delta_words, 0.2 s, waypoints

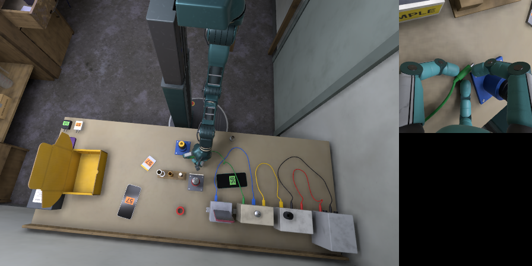R -35 1066 194, -52 85 -9, -56 -27 78, 23, tips 0 -20 136, 17 10 136, -17 10 136. Base. Camera 1072, 1 95 30, 100 -1 0

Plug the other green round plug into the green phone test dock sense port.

R left 1 down 3t500501499i500500500m500500500 B500500500
